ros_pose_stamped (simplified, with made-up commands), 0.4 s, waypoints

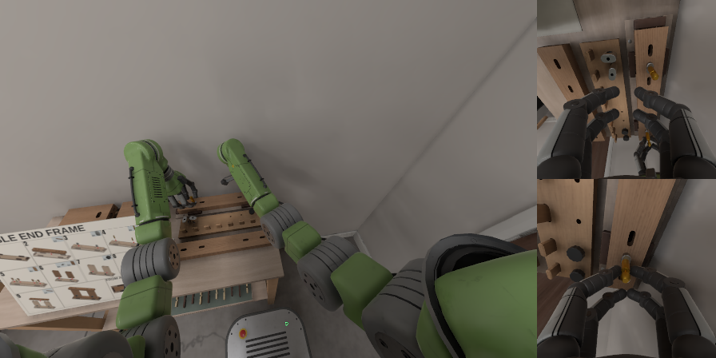R 623 -18 939, 6 -20 -98, 97 26 0, 10, tips 19 -13 147, 18 12 146, -18 7 144, -18 -8 144. L 567 226 997, -2 -21 -98, 99 -13 0, 19, tips 19 18 146, 18 -18 146, -18 -18 146, -18 18 146. Base. Camera 112 -12 1592, 65 -12 -75, -17 -98 0
right_pose: {position: {x: 0.6231, y: -0.0177, z: 0.9387}, orientation: {x: 0.606, y: 0.789, z: -0.063, w: 0.084}}
right_gripper: {position: 0.0096}
right_thumb: {thumb_x: 0.0191, thumb_y: -0.0133, thumb_z: 0.1470}
right_index: {index_x: 0.0184, index_y: 0.0123, index_z: 0.1460}
right_middle: {middle_x: -0.0184, middle_y: 0.0074, middle_z: 0.1445}
right_ring: {ring_x: -0.0184, ring_y: -0.0076, ring_z: 0.1443}
left_pose: {position: {x: 0.5667, y: 0.2261, z: 0.9967}, orientation: {x: 0.748, y: 0.656, z: -0.078, w: 0.071}}
left_gripper: {position: 0.0194}
left_thumb: {thumb_x: 0.0186, thumb_y: 0.0179, thumb_z: 0.1464}
left_index: {index_x: 0.0184, index_y: -0.0175, index_z: 0.1464}
left_middle: {middle_x: -0.0184, middle_y: -0.0181, middle_z: 0.1460}
left_ring: {ring_x: -0.0184, ring_y: 0.0181, ring_z: 0.1461}
base: {forward: 0.0000, left: 0.0000, turn_left: 0.000}

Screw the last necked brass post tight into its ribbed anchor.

right_pose: {position: {x: 0.6324, y: -0.0067, z: 0.9393}, orientation: {x: 0.198, y: 0.974, z: -0.019, w: 0.106}}
right_gripper: {position: 0.0210}
right_thumb: {thumb_x: 0.0191, thumb_y: -0.0183, thumb_z: 0.1460}
right_index: {index_x: 0.0184, index_y: 0.0177, index_z: 0.1471}
right_middle: {middle_x: -0.0184, middle_y: 0.0171, middle_z: 0.1464}
right_ring: {ring_x: -0.0184, ring_y: -0.0172, ring_z: 0.1462}
left_pose: {position: {x: 0.5663, y: 0.2264, z: 0.9968}, orientation: {x: 0.748, y: 0.656, z: -0.078, w: 0.071}}
left_index: {index_x: 0.0184, index_y: -0.0178, index_z: 0.1464}
left_middle: {middle_x: -0.0184, middle_y: -0.0177, middle_z: 0.1461}
left_ring: {ring_x: -0.0184, ring_y: 0.0176, ring_z: 0.1459}
base: {forward: 0.0000, left: 0.0001, turn_left: 0.001}
